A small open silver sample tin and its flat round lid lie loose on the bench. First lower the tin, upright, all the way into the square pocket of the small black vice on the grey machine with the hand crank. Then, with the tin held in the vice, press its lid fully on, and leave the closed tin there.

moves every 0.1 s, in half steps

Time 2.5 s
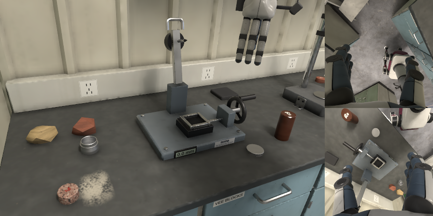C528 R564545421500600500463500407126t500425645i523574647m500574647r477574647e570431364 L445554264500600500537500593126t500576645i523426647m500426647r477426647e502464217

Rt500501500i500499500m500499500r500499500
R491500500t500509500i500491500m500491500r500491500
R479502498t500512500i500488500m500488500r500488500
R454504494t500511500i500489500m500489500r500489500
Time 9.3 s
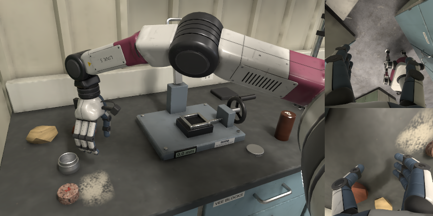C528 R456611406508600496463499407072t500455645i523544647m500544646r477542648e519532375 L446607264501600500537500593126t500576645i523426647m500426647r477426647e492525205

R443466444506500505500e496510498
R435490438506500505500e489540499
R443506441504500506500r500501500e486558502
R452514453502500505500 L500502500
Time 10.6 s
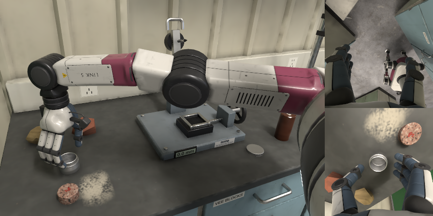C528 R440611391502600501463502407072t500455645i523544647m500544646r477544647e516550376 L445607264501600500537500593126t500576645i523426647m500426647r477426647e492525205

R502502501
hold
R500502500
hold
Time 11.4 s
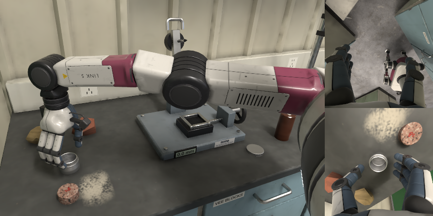C528 R439612391502600501463502407069t500456645i523543647m500542646r477542647e516551377 L445607264501600500537500593126t500576645i523426647m500426647r477426647e492525205

R493532505500500504500i500495500m500495500e503574524
R494536504500500504500t500505500i500495500m500495500r500495500e506576523
R496534503500500504500t500505500i500495500m500495500r500495500e505552516
R496522503t500505500i500495500m500495500r500495500e504520506
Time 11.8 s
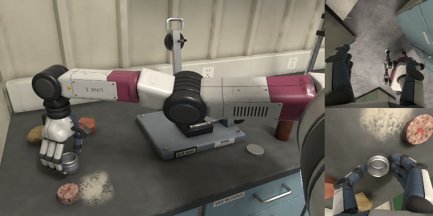C528 R438619392499600501463501407058t500461645i523537647m500537646r477536647e517563381 L445608264501600500537500593126t500576645i523426647m500426647r477426647e492525205

R497510501t500505500i500495500m500495500r500495500e502504501
Rt500505500i500495500m500495500r500495500
Rt500505500i500495500m500495500r500495500
Rt500505500i500495500m500495500r500495500
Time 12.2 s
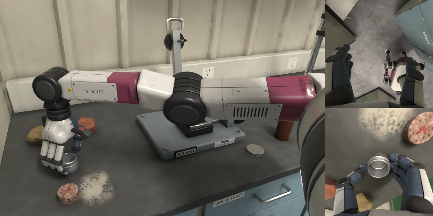C528 R438620392499600501463500407048t500466645i523532647m500532646r477531647e517564381 L445608264501600500537500593126t500576645i523426647m500426647r477426647e492525205

Rt500505500i500495500m500495500r500494500
Rt500500499i500495500m500501500r500494500
Rt500499500i500495500r500494500
Ri500495500r500494500
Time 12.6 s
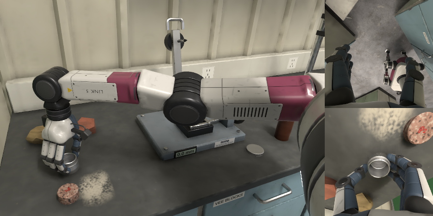C528 R438619392499600501463500407048t500466645i523527647m500532647r477525647e517564381 L445607264501600500537500593126t500576645i523426647m500426647r477426647e492525205

Ri500495500r500494500
Ri500495500r500494500
Ri500495500r500494500
Ri500500499r500494500
Rt500504499i500498499m500498500r500499499
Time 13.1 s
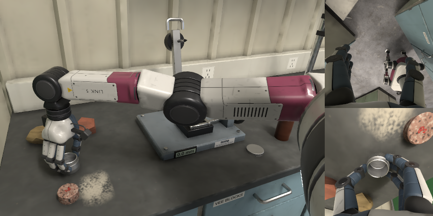C528 R438619392499600501463500407050t500465645i523522647m500532647r477518647e517564381 L445607264501600500537500593126t500576645i523426647m500426647r477426647e492525205

Rt500510498i500496499m500496500r500498499
Rt500515497i500493499m500493499r500496498
Rt500514497i500493498r500494498
Rt500514497i500491498m500493499r500493498
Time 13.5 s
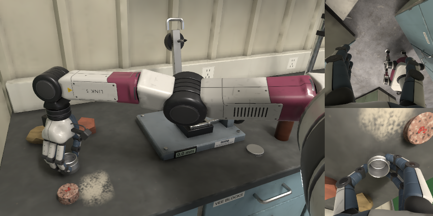C528 R438619392499600501463500407045t500468645i523523647m500531647r477518647e517564381 L445607264501600500537500593126t500576645i523426647m500426647r477426647e492525205

hold
R500500500
R500488500
R499474502
R498452508
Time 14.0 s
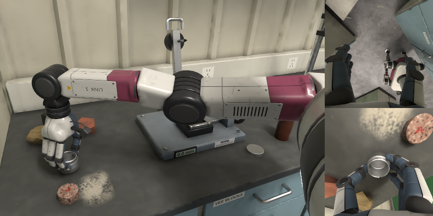C528 R438617392499600501463500407044t500468645i523522647m500530647r477517646e517562381 L445608264501600500537500593126t500576645i523426647m500426647r477426647e492525205

R501436516
R505430539e503426504
R514438565e507436517
R520458587e511468539
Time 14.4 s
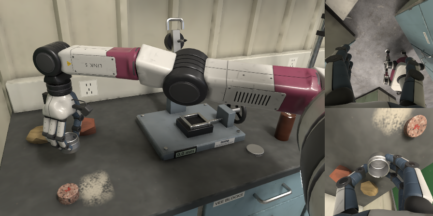C528 R439604399499600501463500407044t500468645i523522647m500530647r477517646e517550382 L445608264501600500537500593126t500576645i523426647m500426647r477426647e492525205

R527482600e512480542
R535496594500500500500e510448507
R544498581
R556494562
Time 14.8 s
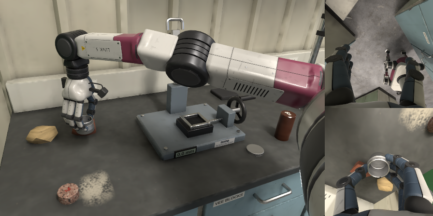C528 R446601418499600500463500407044t500468645i523522647m500530647r477517646e519540385 L445607264501600500537500593126t500576645i523426647m500426647r477426647e492525205

R573494542
R587492527
R599488517
R605488518499500497500e534418466
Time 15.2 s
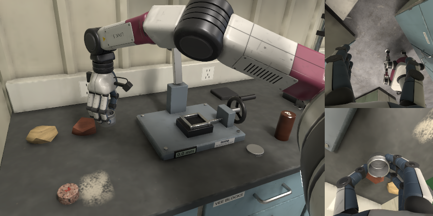C528 R463600425498600501463500407044t500468645i523522647m500530647r477517646e523522375 L445608264501600500537500593126t500576645i523426647m500426647r477426647e492525205

R609490520e536424483
R607490519
R607488519
R606488521
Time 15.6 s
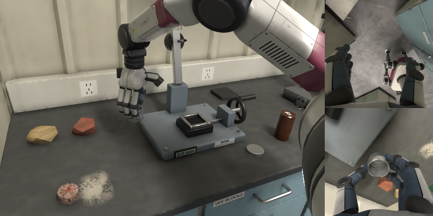C528 R485597429498600500463499407044t500468645i523522647m500530647r477517646e531507372 L445607264501600500537500593126t500576645i523426647m500426647r477426647e492525205

R605488523498500499500
R606488521
R607488519497500496500
R604494520
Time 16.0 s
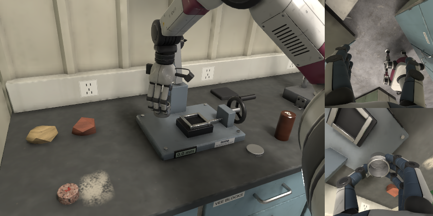C528 R507595434498600499463498407044t500468645i523522647m500530647r477517646e539497372 L445607264501600500537500593126t500576645i523426647m500426647r477426647e492525205

R602504521
R597510521
R582516515
R563520512
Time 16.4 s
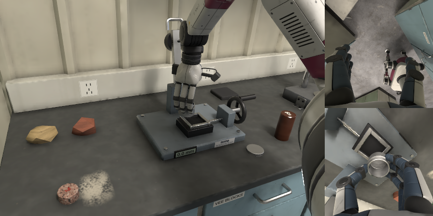C528 R527596437499600498463498407044t500468645i523522647m500530647r477517646e545492376 L445607264501600500537500593126t500576645i523426647m500426647r477426647e492525205

R543518509i500490497m500493498r500495499
R526512507
R512504502
hold
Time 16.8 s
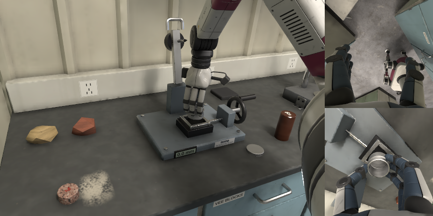C528 R533599439499600498463498407044t500468645i523522647m500530646r477517647e546491379 L445607264501600500537500593126t500576645i523426647m500426647r477426647e492525205

hold
hold
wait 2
R497498501
hold
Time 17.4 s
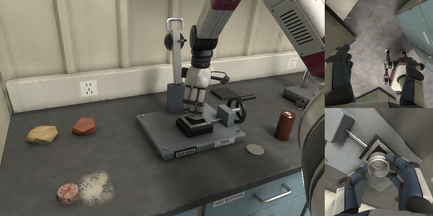C528 R533599439499600498463498407044t500468645i523522647m500530646r477517647e546491379 L445608264501600500537500593126t500576645i523426647m500426647r477426647e492525205

hold
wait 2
R501506498
R502510496
R500512496
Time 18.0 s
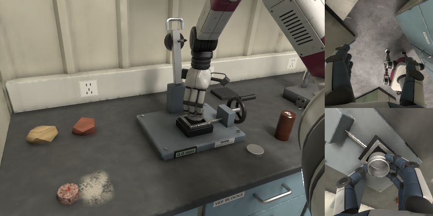C528 R533600438499600498463498407044t500468645i523522647m500530646r477517647e546491379 L445608264501600500537500593126t500576645i523426647m500426647r477426647e492525205

R499510497
R501512498
R501512498
R500512500
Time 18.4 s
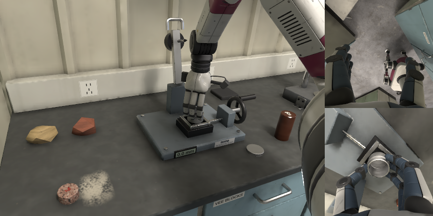C528 R533603438499600498463498407044t500468645i523522647m500530646r477517647e545492380 L445608264501600500537500593126t500576645i523426647m500426647r477426647e492525205

R500512500
R500512500
R500512500
hold
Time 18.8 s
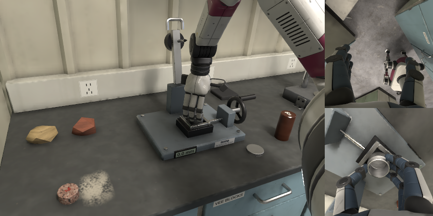C528 R533605438499600499463498407044t500468645i523522647m500530646r477517647e544493381 L445607264501600500537500593126t500576645i523426647m500426647r477426647e492525205

R500500500
hold
R500500500
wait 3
Rt500510498i500493498m500495499r500496499
Rt500503500i500498500m500498500r500499500
Rt500499500i500501500m500501500r500501500
Rt500498500i500502500m500502500r500502500
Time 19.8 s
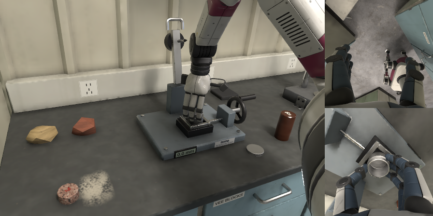C528 R533604438499600499463498407046t500467645i523523647m500531647r477518647e544493381 L445607264501600500537500593126t500576645i523426647m500426647r477426647e492525205

Rt500497500i500503500m500503500r500504500
Rt500496500i500504500m500504500r500505500
Rt500491500i500515500m500508500r500519500
Rt500493500i500512500m500505500
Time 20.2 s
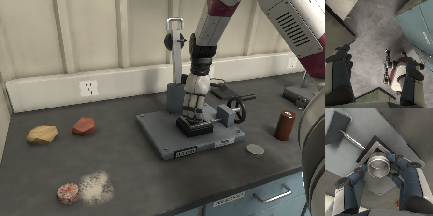C528 R533605438499600498463498407054t500463645i523528647m500535647r477524647e544493381 L445608264501600500537500593126t500576645i523426647m500426647r477426647e492525205

Rt500498500m500502500
Ri500503499r500505499
hold
hold
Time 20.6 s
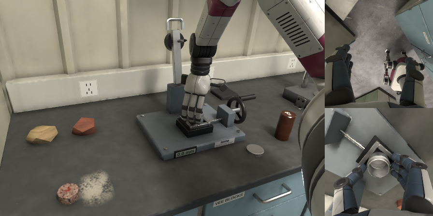C528 R533605438499600498463498407059t500460645i523537646m500537647r477537646e544493381 L445607264501600500537500593126t500576645i523426647m500426647r477426647e492525205

R500494500499500502500e496500494 L500494500
R501480498e490500479 L500480500501500503500e507482499
R501464498501500503500e487494469 L501462498e514466503
R503450499e491488466 L503448499e517452506
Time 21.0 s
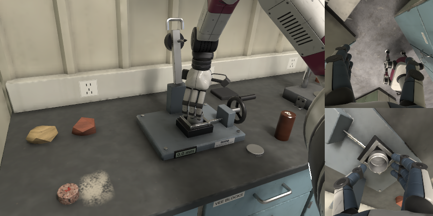C528 R533599438498600499463498407059t500461645i523537646m500537647r477537646e543492377 L445602264499600500537500593126t500576645i523426647m500426647r477426647e494521205

R502442501501500503500e494484468 L502440501e516446508
R500446500e498482474 L502446501500500500500e515448510
R497454501e500480482 L498454499e512452511
R500458500e502478488 L498458499e511454510
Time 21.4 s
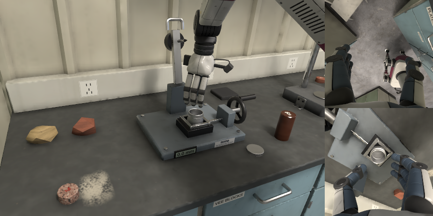C528 R533589438497600499463498407059t500461645i523537646m500537647r477537646e543488372 L445591264499600500537500593126t500576645i523426647m500426647r477426647e497510207

R500458500501500498500e504476488 L499458502e508454511
R500458500e503476490 L500458500e508456511
R500462500e500478491 L500462500e507460508
R498462499498500499500e499480493 L500462500499500497500e504462509
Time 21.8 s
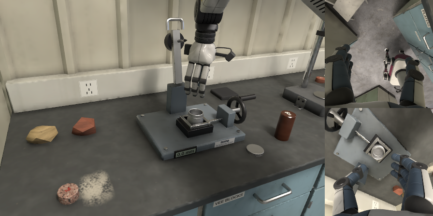C528 R533579438498600499463498407059t500461645i523537646m500537647r477537646e543483369 L445582264500600500537500593126t500576645i523426647m500426647r477426647e498501209

R499466502e496482494 L500466500e503466508
R497474501e494484495 L498474499e501470507
R500486500501500498500e491492495 Le498480504
Re493502496 L500498500
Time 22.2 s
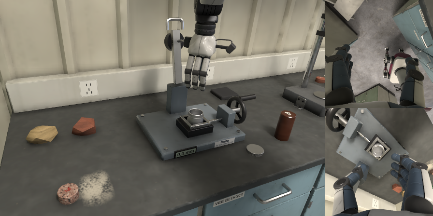C528 R533574438499600498463498407059t500461645i523537646m500537647r477537646e542480368 L445577264501600500537500593126t500576645i523426647m500426647r477426647e499495210

R500502500
hold
hold
hold
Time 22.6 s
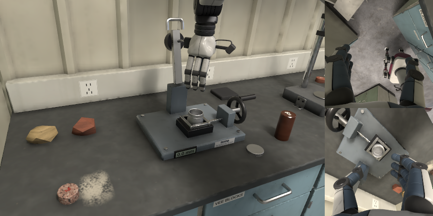C528 R533575438499600498463498407059t500461645i523537646m500537647r477537646e542481368 L445578264501600500537500593126t500576645i523426647m500426647r477426647e499495210

R511506497t500496500i500505500m500504500r500505500e508488506
R525516490t500492500i500508500m500508500r500509500e518474514
R546528481e529460522
R566538473i500505500r500505500e527464521
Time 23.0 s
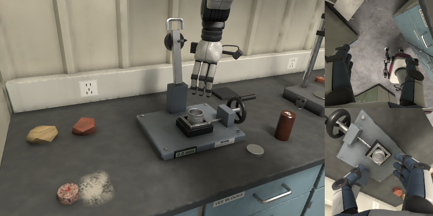C528 R540579435499600499463498407071t500455645i523544646m500544647r477544646e545476370 L445578264501600500537500593126t500576645i523426647m500426647r477426647e499495210

R580548467e520476522
R585554465e516484526
R588556464e517488536
R588558464498502499500e523490552
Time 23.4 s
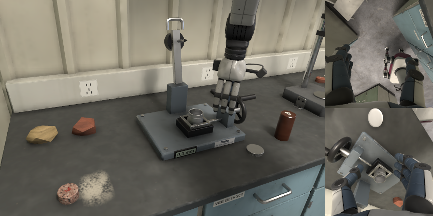C528 R558590428498600499463498407074t500453645i523545646m500545647r477545646e549472376 L445578264501600500537500593126t500576645i523426647m500426647r477426647e499495210

R588560464
R585564465
R580568467
R572570470e535528599
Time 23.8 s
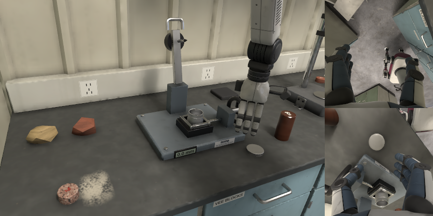C528 R575604421498600498462497408074t500453645i523545646m500545647r477545646e557472395 L445577264501600500537500593126t500576645i523426647m500426647r477426647e499495210

R560568475
R543562482
R522546491
R510532498
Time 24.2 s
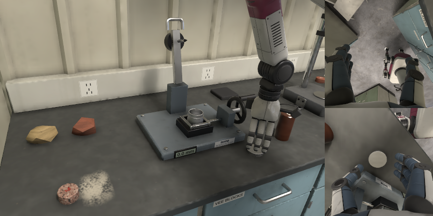C528 R583616418499600498462498408074t500453645i523545646m500545647r477545646e554484404 L445578264501600500537500593126t500576645i523426647m500426647r477426647e499495210

R503516499
L500500500
hold
hold
hold
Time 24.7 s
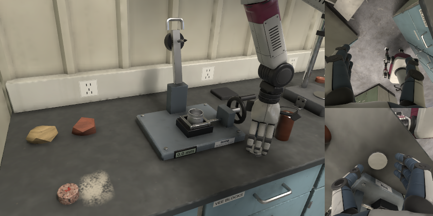C528 R583617417499600498462498408074t500453645i523545646m500545647r477545646e553487404 L445578264501600500537500593126t500576645i523426647m500426647r477426647e499495210

R499514502t500505500i500495500m500495500r500495500
R499528502
R500534500i500495500m500495500r500495500
R500530500t500504500i500495500m500495500r500495500
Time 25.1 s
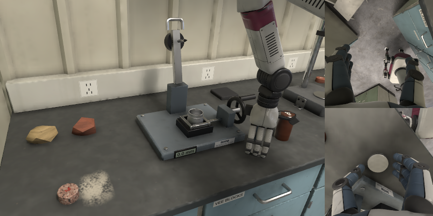C528 R583622418499600498462497408066t500457645i523541646m500541647r477541646e550492405 L445578264501600500537500593126t500576645i523426647m500426647r477426647e499495210

R500518500t500504500i500495500m500495500r500495500
Rt500505500i500495500m500495500r500495500
Rt500505500i500495500m500495500r500495500
Ri500495500m500495500r500495500
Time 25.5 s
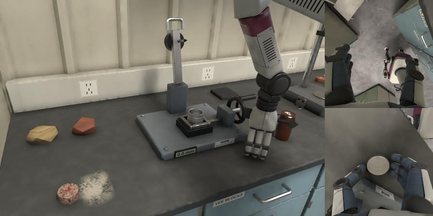C528 R583624418499600498462498408059t500459645i523536646m500536647r477536647e549495405 L445578264501600500537500593126t500576645i523426647m500426647r477426647e499495210

Rt500505500i500495500m500495500r500495500
Rt500505500i500495500m500495500r500495500
Rt500505500i500495500m500495500r500495500
Rt500501500i500495500m500499500r500495500
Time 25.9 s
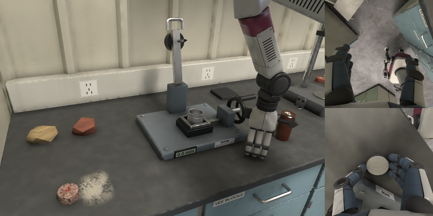C528 R583624418499600498462498408053t500461645i523530647m500531647r477530647e549495405 L445578264501600500537500593126t500576645i523426647m500426647r477426647e499495210

Ri500495500r500495500
Ri500495500r500495500
Ri500495500r500495500
Ri500495500r500495500
Ri500495500r500495500
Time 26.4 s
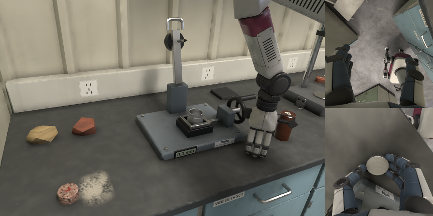C528 R583624418499600498462498408053t500460645i523523647m500532647r477522647e549495405 L445578264501600500537500593126t500576645i523426647m500426647r477426647e499495210

Ri500495500r500495500
Rt500502500i500499500m500499500r500499500
Rt500506499i500499499m500497499r500499499
Rt500510499i500497499m500495499r500497499
Rt500512498m500495499r500496498
Ri500495499r500495499
Rm500495500
Rm500494499
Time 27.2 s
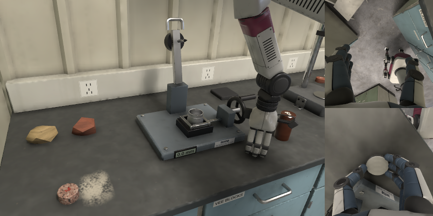C528 R583624418499600498462498408050t500462645i523522647m500530646r477521646e549495405 L445578264501600500537500593126t500576645i523426647m500426647r477426647e499495210

R498494499
R497482501
R491462504
R478442509
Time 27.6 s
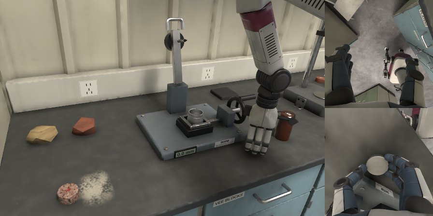C528 R582620418499600498462498408050t500462645i523522647m500530647r477522647e551490405 L445578264501600500537500593126t500576645i523426647m500426647r477426647e499495210

R456430516498500499500
R435428525500500500500e562406485
R423434537e499446436
R416440536e446486400
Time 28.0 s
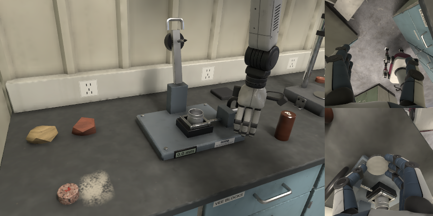C528 R570606423498600498462498407050t500462645i523522647m500530647r477522647e560472399 L446577264500600500537500593126t500576645i523426647m500426647r477426647e499495210

R412448531e436508397
R409454532e448518417
R409458536500500500500e461520440
R409462536
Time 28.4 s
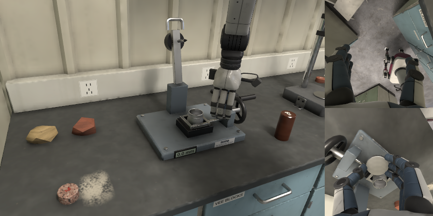C528 R554596429499600498462498407050t500462645i523522647m500530647r477521647e548475381 L445577264501600500537500593126t500576645i523426647m500426647r477426647e499495210

R416468533
R427478528
R444488521
R465500516
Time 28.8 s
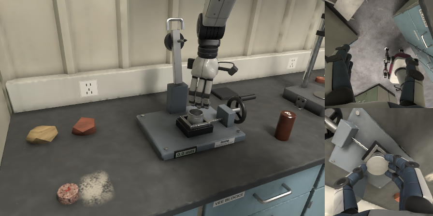C528 R536590436500600498462498407050t500462645i523522647m500530647r477521647e544480377 L445578264501600500537500593126t500576645i523426647m500426647r477426647e499495210

R482506509
hold
hold
R500500500
hold
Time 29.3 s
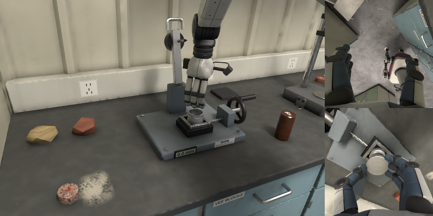C528 R534591437499600498462498407050t500462645i523522647m500530647r477521647e543482378 L445577264501600500537500593126t500576645i523426647m500426647r477426647e498495210

hold
R500506500
R500510500
R500512500
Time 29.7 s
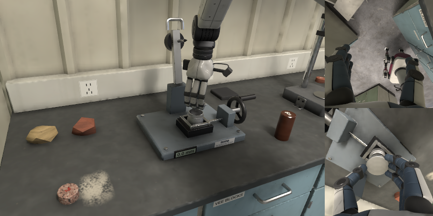C528 R534592437499600498462498407050t500462645i523522647m500530647r477521647e543482378 L445578264501600500537500593126t500576645i523426647m500426647r477426647e498495210

R500512500
R500512500
R500512500
R500512500
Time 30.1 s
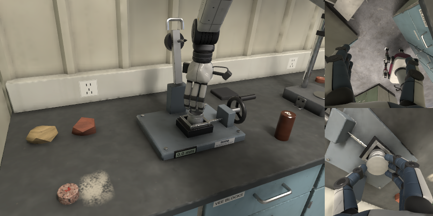C528 R534594437499600498462498407050t500462645i523522647m500530647r477521647e542484379 L445578264501600500537500593126t500576645i523426647m500426647r477426647e498495210

R500512500
R500512500
R500512500
R500512500
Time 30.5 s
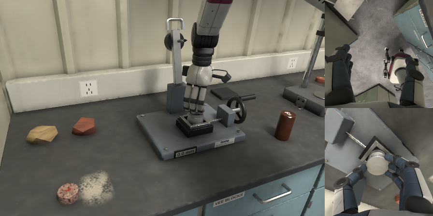C528 R534597437499600498462498407050t500462645i523522647m500530647r477521647e542485380 L445578264501600500537500593126t500576645i523426647m500426647r477426647e498495210

R500512500
R500512500
R500512500
R500512500
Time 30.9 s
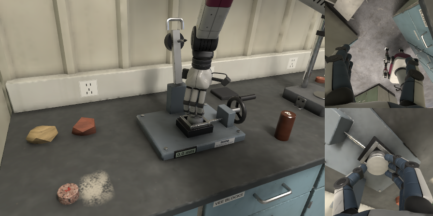C528 R534600437499600498462498407050t500462645i523522647m500530647r477521647e541487381 L445578264501600500537500593126t500576645i523426647m500426647r477426647e498495210

R500510500
R500500500
hold
hold
